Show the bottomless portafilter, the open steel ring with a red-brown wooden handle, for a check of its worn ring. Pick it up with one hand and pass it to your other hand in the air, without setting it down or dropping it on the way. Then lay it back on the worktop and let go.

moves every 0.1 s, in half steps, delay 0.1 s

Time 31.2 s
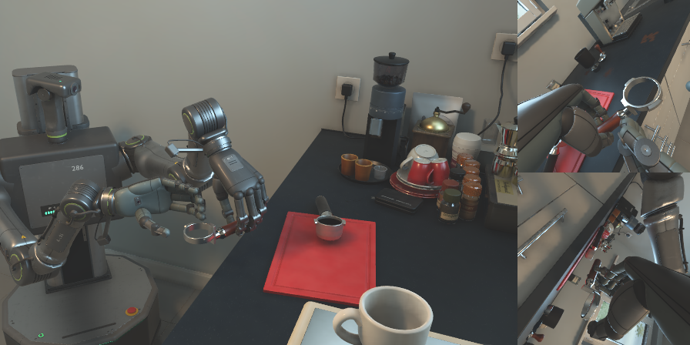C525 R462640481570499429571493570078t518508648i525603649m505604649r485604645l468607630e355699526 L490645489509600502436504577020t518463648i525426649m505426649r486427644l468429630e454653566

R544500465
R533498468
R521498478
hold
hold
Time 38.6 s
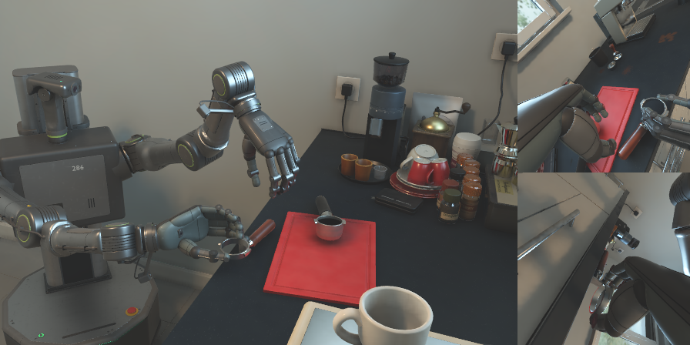C525 R487655480587499452548490587054t520520648i525600649m505582647r485587645l467589630e362673530 L505628503508600502436504577046t518476648i525412649m505413649r485412645l467410630e460635576

hold
R493498506501498498500
Rt503534492
hold
R493496504500500500500
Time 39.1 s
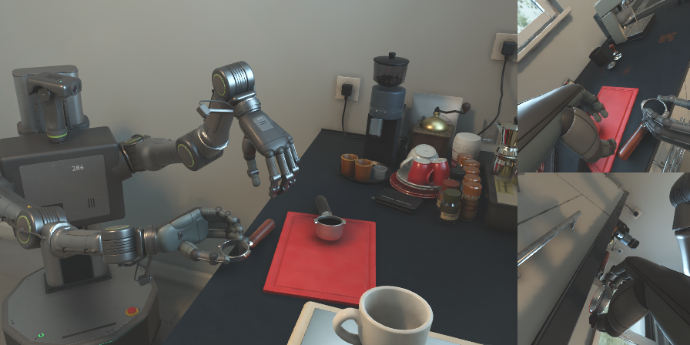C525 R487656480588499452547490587054t520520648i525600649m505582647r485587645l467589630e362674530 L505628503508600502436504577046t518476648i525412649m505413649r485412645l467410630e460635576

hold
Rt502518497i499484499
R493496506t501500500i499500500
R496496507t500499500i500501500m500501500r500501500l500501500
hold
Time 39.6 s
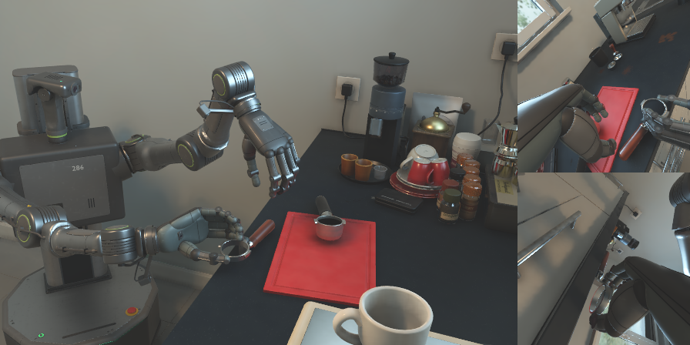C525 R487655480588499452547490587056t520519648i525602649m505582647r485587645l467589630e362673530 L505628503508600502436504577046t518476648i525412649m505413649r485412645l467410630e460635576

R496498507t500499500i500500501m500502500r500502500l500502500
R494500508i500501500m500502500r500502500l500502500
R494500508t501496500i500504500m500506501r500506500l500506500 L496498501
R494498508t500491500i500509499m500514501r500512500l500511500
Rt499489500i500511500m500518502r500515500l501511500
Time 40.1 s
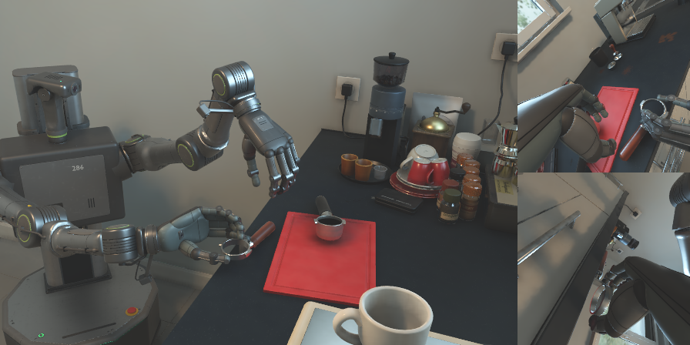C525 R488655481588499452547490587061t519516648i525604650m505585647r485590645l467593630e362674531 L505628503508600502436504577046t518476648i525412649m505413649r485412645l467410630e460635576

Rt498489500i500511500m500517501r500514500l500513498
R495498505t499491500i500508500m500514501r500512500l500511498
Rr500507500
R490498509i500501500
R477496514i500499500l500501500
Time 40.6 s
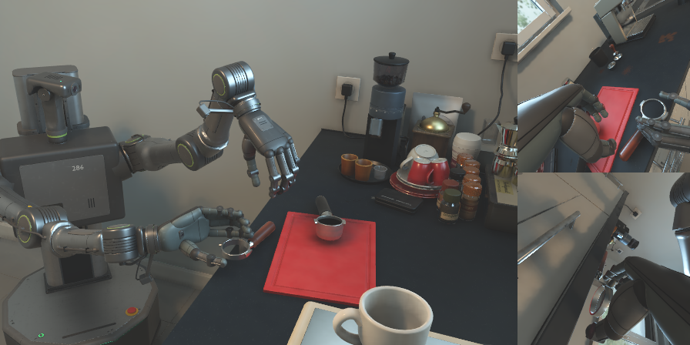C525 R488655481588499452547490587095t518501648i525620649m505609649r485611645l467612628e362674531 L505628503508600502436504577046t518476648i525412649m505413649r485412645l467410630e460635576

R464496520i500498500
R451494526i500497500
R440494531i500497500
R426488532i500497500
R417482529i500498500
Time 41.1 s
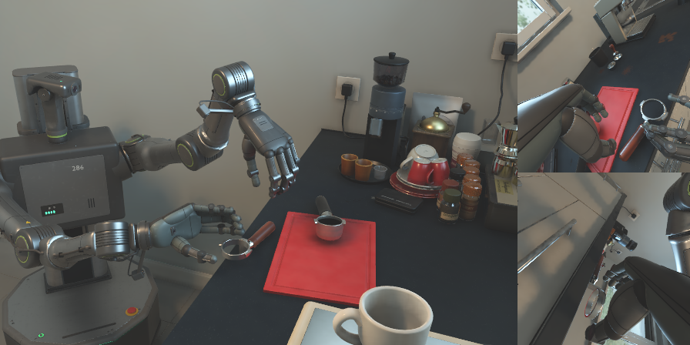C525 R482655485588499452548490587095t518500648i525616650m505610649r485611645l467612628e359689528 L505628503508600502436504577046t518476648i525412649m505413649r485412645l467410630e460635576

R413476522i500498500
R415472515i500498500
R426472510i500497500
R438474506
R457480503
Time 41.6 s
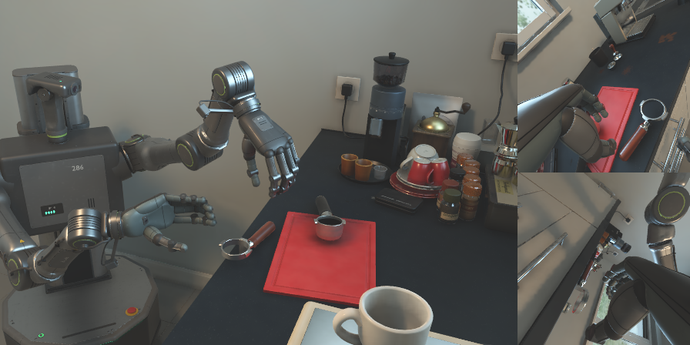C525 R465651489588499452548490587093t518500648i525612650m505610649r485611645l467612628e352703526 L505628503508600502436504577046t518476648i525412649m505413649r485412645l467410630e460635576

hold
hold
hold
hold
hold
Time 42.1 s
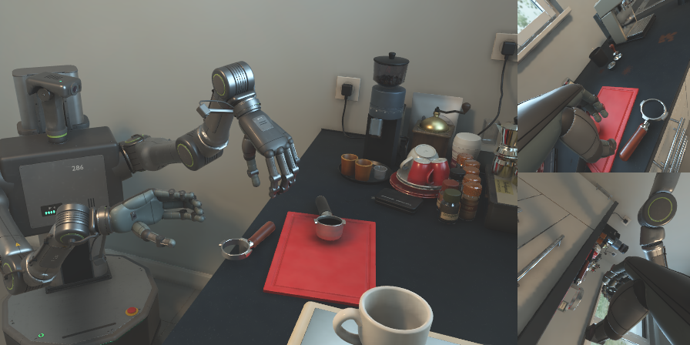C525 R460649489588499452547490587092t518500648i525611650m505610649r485611645l467612628e350705524 L505628503508600502436504577046t518476648i525412649m505413649r485412645l467410630e460635576

hold
hold
hold
hold
hold
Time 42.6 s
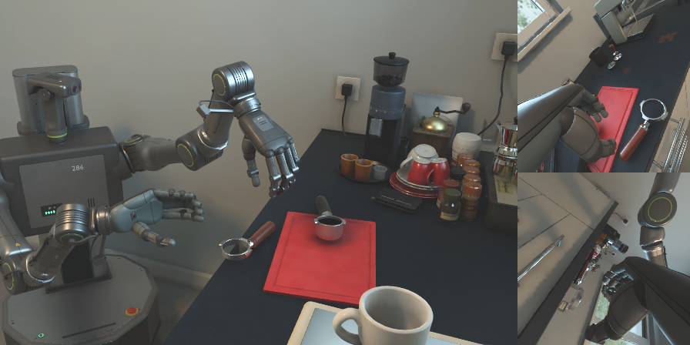C525 R460649489588499452547490587092t518500648i525611650m505610649r485611645l467612628e350704524 L505628503508600502436504577046t518476648i525412649m505413649r485412645l467410630e460635576

hold
hold
hold
hold
hold
hold
hold
hold
hold
hold
hold
hold
hold
hold
hold
hold
hold
hold
hold
hold
hold
hold
hold
hold
hold
hold
R497498503
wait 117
done
